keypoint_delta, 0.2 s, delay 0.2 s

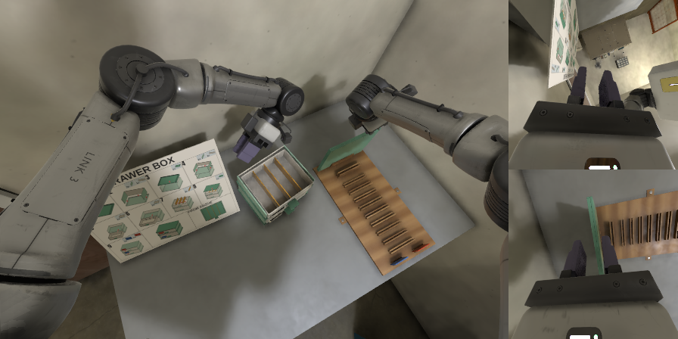R 335 568 405, 43 88 21, 44 0 -90, 28. L -30 533 286, -59 54 -60, 35 -50 -79, 24. Base. Head 17 66. Camera 815, 0 91 41, 100 0 0

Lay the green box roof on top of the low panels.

R500531500 B500500500
